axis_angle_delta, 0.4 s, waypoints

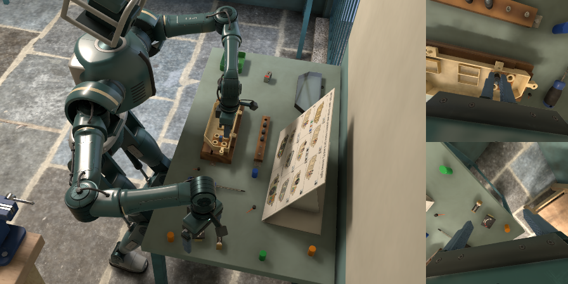R 438 -453 144, 0 1 -100, -49 -87 -1, 110. L 421 22 74, 0 -1 -100, 0 -100 1, 13. Base. Camera 579 -1102 1256, -12 66 -74, 98 21 3

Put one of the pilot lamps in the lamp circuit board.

right position: 0.0 0.0 0.0
left position: 0.0 0.0 -0.8; gripper: 0.0
